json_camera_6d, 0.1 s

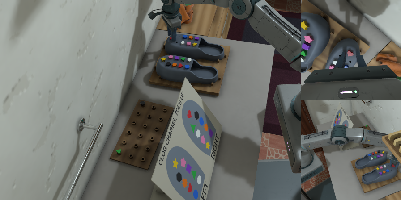R 99 -297 1745, 8 63 77, -39 -70 61, 32. Base. Camera 1272, -8 -63 -77
{"arm": {"position": [0.099, -0.297, 1.745], "rotation": [-0.919, 0.346, -0.187, -0.386, -0.695, 0.607], "gripper": 0.032}, "base": [0.000, 0.000, 0.000]}

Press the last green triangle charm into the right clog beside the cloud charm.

{"arm": {"position": [0.090, -0.291, 1.721], "rotation": [-0.933, 0.317, -0.172, -0.354, -0.710, 0.609], "gripper": 0.032}, "base": [0.000, 0.000, 0.000]}
